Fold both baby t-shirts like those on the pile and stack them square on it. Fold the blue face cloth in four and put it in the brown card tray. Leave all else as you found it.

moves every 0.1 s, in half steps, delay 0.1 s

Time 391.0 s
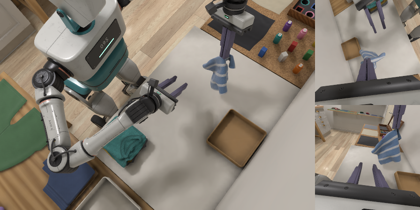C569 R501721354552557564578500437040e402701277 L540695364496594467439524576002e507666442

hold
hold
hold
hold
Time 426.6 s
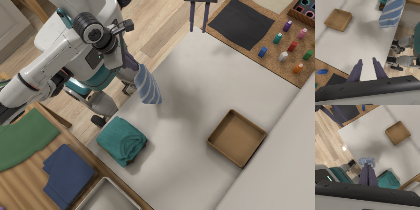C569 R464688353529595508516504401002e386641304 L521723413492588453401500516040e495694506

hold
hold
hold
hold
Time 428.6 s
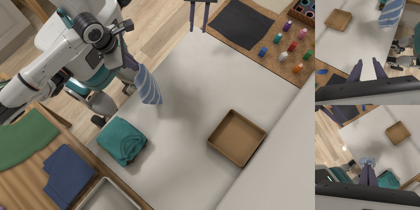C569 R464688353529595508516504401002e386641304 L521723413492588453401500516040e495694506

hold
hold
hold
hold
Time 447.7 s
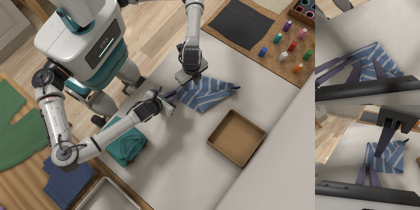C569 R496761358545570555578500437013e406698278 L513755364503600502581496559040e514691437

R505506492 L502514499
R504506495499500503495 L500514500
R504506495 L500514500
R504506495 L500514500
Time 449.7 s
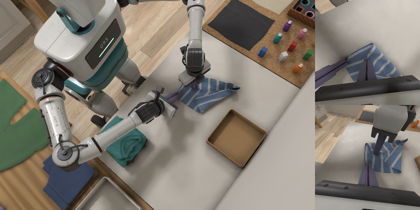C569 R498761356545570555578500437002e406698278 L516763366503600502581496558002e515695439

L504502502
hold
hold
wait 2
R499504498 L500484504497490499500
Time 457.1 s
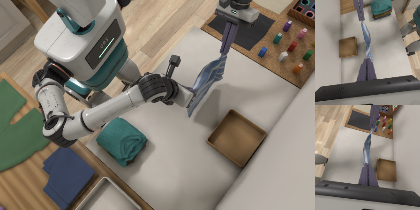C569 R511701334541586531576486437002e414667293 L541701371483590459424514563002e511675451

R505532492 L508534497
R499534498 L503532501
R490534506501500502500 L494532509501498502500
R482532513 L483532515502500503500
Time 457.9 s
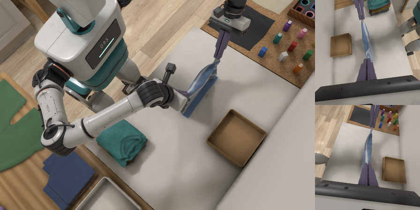C569 R505716337539586533577490437002e411672288 L537716376481590461423511563002e513682461

R474534523e489502493 L473534521503500505500
R474534523502500503500 L475536520503500505500
R472534520505500504500 L474536523502500503500
R473538521 L474536523502500503500
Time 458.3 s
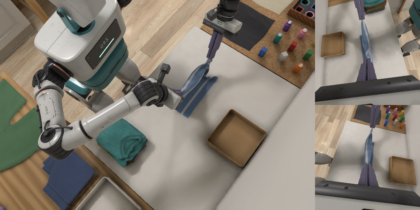C569 R499723342536586535577493437002e408673286 L531724381478590463423507563002e513685468

R471540522502500503500 L471538522503500505500
R470540523503500505500 L470540523503500505500
R469542526503500505500 L469544526504500502500
R469544526502500503500 L469546526504500502500
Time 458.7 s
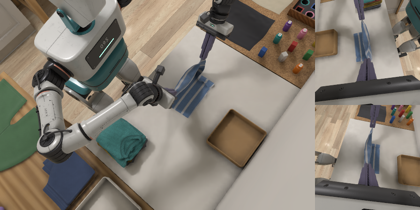C569 R494731347534586537577496437002e406676283 L525731385476590465423504563002e512690475

R466546525502500503500 L467546527503500505500
R468544524503500505500e494508494 L469544526503500505500
R482528516e496502498 L482526516
hold
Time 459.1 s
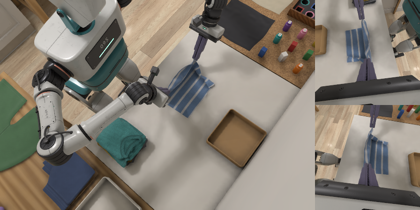C569 R486742353531587538577500437002e405679282 L518742392474591467422500563002e510694482

R500500500 L500500500
hold
hold
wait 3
R511494491499498498500 L510494494499498498500
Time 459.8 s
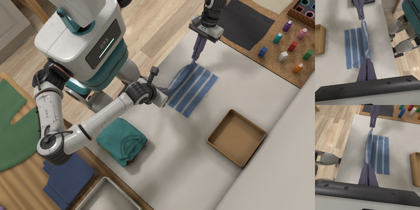C569 R486742353531587538577500437002e405679282 L518742392473591467423500563002e510695483

R522488482498498497500 L520488487498498497500
R529490478498498497500 L527490483498498497500
R532496476497496495500 L531496481498496497500e505492485
R534506472497498495500 L535506476495496496500e505494485
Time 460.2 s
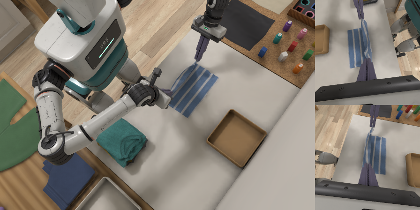C569 R490740350532587538578498438002e406679282 L521741389475591466422502562002e511694481

R536514471496500493500 L537514472494500494500
R538524470496500493500 L539522471496500493500
R538530470494500494500 L538528470496500493500
R534534475495500496500 L533534473496500493500
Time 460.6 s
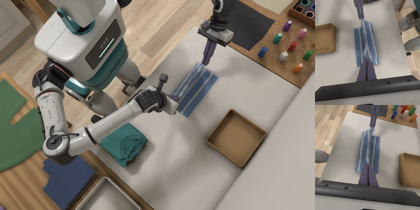C569 R497742344535586536579493439002e408682282 L528743385478590463422506562002e512694476

R529536478496502493500 L529538478497500495500
R522538482496502493500 L523538481494500494500
R517538485496500493500 L518538484494500494500
R513534490497500495500 L513534490497500495500
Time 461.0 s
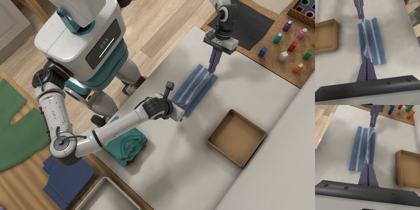C569 R504751338539586533578488439002e411686283 L536751378482590460422512562002e514697472

R507528493497502495500 L509528492498500497500
R503524498e504498502 L507524496497500495500
R502520499496502498500e504496502 L503522498
R502510499 L502512499496500498500
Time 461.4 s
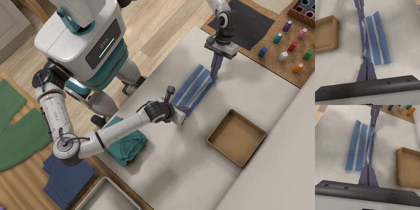C569 R506758337542585531577484439002e412688282 L538758377485590458423516562002e514700472

hold
L500500500500500500500
R500500500
hold
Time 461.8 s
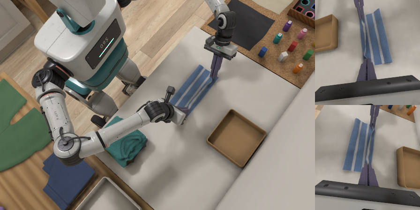C569 R506759337543585529577483438002e412688283 L538760376486589457423518562002e514701473

hold
R497502502 L500502500500502500500
R493504504500502500510 L500502500500504500510
R495502503500504500508 L500502500500502500508
R500500500
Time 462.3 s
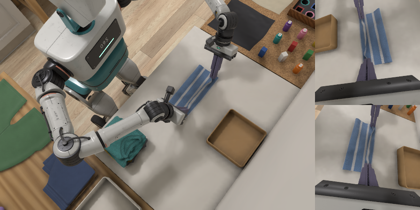C569 R506760337543585529576483438002e412688282 L538760376485589457424517563002e514701472

hold
hold
hold
R500500500500500500510 L500500500500500500510
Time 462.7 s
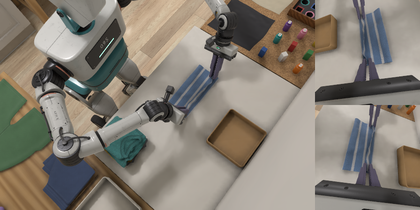C569 R506760337543585529576483437010e412688282 L538760376485589457424517563010e514701472

R502500499 L502498499
R505498497500500500511 L505498497500500500511
R511498491 L513498490
R518498484500498500500 L518498484
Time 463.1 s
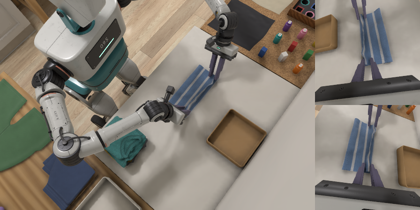C569 R506760337543585529576483437021e412688283 L539760376485589457424517563021e514701472

R523498481 L520498483
R521496485 L518496484500498500503
R513486490501500502503 L513482490501498502500
R506472494501500502504 L507468496
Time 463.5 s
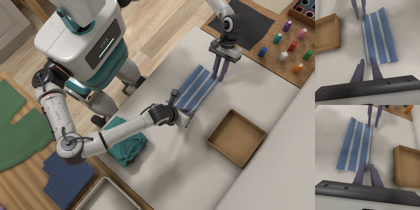C569 R510759334543585529576483438021e414689283 L542759373485589457424517563024e515701466

R503462498501500502500 L503462498504500502500
R502460499504500502500 L502466499502498503500
R501466497504500502500 L500478500499486503500
R499470498504500502500 L498494501498476504504
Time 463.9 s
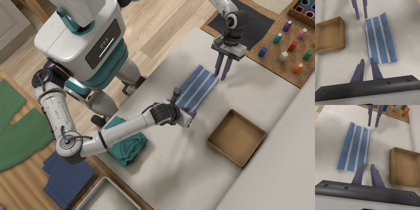C569 R512752332542586531577485437025e414687284 L544752372484590459423515562024e516698464

R498472501503500501503 L498500501498470504500
R498474497503500501500 L498500501497468502505
R497476495 L499498503497468502500
R497476495503500501500 L499500503497470502500e492488526
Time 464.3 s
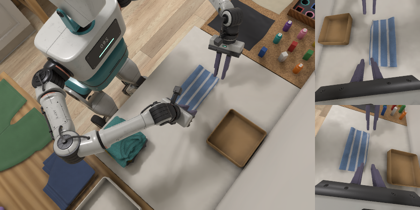C569 R511745332541585533577488437028e413686284 L543751372491588454411514544027e515698469

R495476496504500502500e497486502 L499500503495470503500
R494476494504500502503e493488500 L498498504496470505500
R494476494503498501500 L496500505498470504500
R494478490503500501500 L496502505497468502503
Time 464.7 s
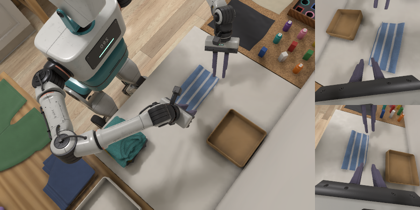C569 R510740331540585535577490437031e412684284 L543751373500587451403512522029e513696475

R492478491503500501500 L496500505497468502500
R490478492503500501500 L495500508498470504504
R491480489504500502500 L495500508498470504500
R490480487504500502503 L495498508497468502500
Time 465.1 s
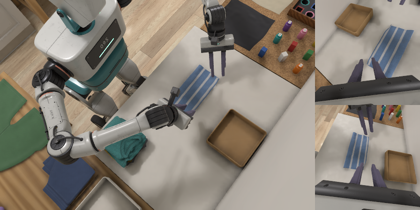C569 R508735329539584537577492437031e410683283 L542751374510586450401511498033e511695479

R490482487503500501500 L494498506497468502500
R488484488503500501504 L493500507495470503503
R487484487503500501500 L492502510495470503500
R487484487503500501504 L493502511498468504500
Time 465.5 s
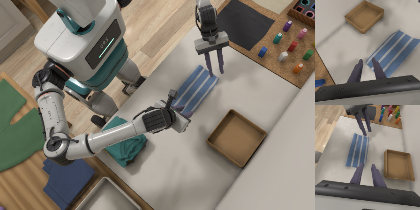C569 R506732327538584539577494437031e408683282 L541751375520585451403509477036e510694482

R486486485504500502500 L492500510498468504500
R485488483 L492500510497470502500
R485490483503498501500 L491500512497470502500
R485492483503498501503 L491500512498468504503
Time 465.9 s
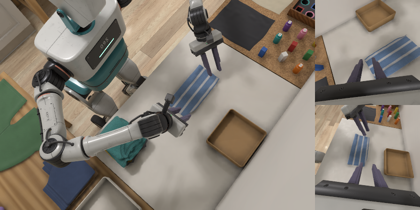C569 R503728323538583541577497436036e405683280 L539751378530584455413505452036e510694483

R484494482504500502500 L491500512498468504500
R482494483 L488500512497470502504
R481496484503500501500 L487500513497470502500e502490492
R482496483503500501500 L490500514498470504500
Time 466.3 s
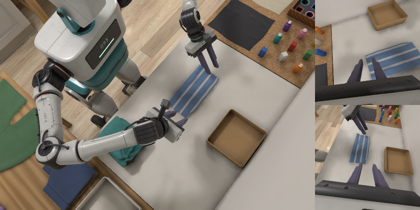C569 R499726319537583543578499437039e401683279 L537751381538584461426502432036e510693482

R488500488503500501500 L494500509498482504500
L499500503498494501500
hold
hold
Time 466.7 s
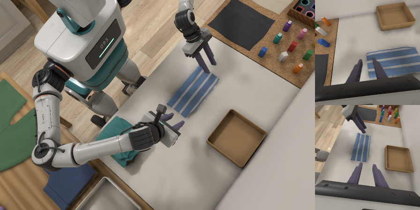C569 R497726317537582544577500437039e399684278 L535751383542584465437500423040e510692481

hold
hold
R487486482 L499514498
R473472465 L501528497
R470468462 L501530497
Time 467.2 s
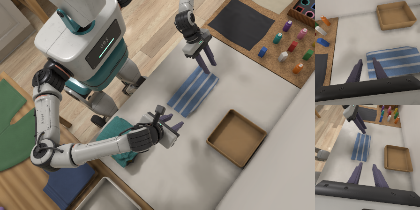C569 R495724314537582544577500437039e398684278 L536753382542584465437500423040e510693481

R474474469e477488498 L499526498
R480480475 L500520500
R482484478 L500518500
R484486482 L500516500
